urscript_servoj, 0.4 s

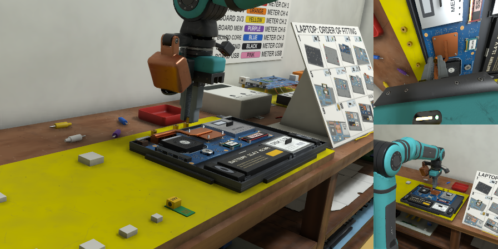R joints 12 0 109 0 71 -90, 629 -120 871, 0 1 -100, -98 22 1, 11. Camera 317 675 1086, 36 -90 -27, -91 -39 10
servoj([0.2099, 0.0029, 1.9035, 0.0066, 1.2381, -1.5652])
rq_move(230)

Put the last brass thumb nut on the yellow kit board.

servoj([0.2210, 0.1092, 1.8191, 0.0006, 1.2138, -0.5709])
rq_move(255)
